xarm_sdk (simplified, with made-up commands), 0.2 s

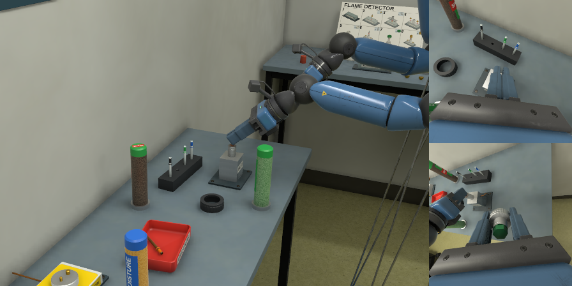R 422 -150 172, 69 14 -71, -16 -93 -33, 37. L 578 -11 121, 76 -11 -64, -14 -99 0, 5. Camera 690 1225 651, -5 -91 -40, -100 4 3
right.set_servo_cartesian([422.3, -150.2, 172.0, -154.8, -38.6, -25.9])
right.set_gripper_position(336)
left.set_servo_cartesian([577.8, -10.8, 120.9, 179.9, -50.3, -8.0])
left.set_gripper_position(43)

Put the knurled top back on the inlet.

right.set_servo_cartesian([422.1, -150.0, 172.4, -154.8, -38.6, -25.8])
right.set_gripper_position(13)
left.set_servo_cartesian([578.0, -10.9, 120.8, 179.9, -49.7, -7.9])
left.set_gripper_position(152)
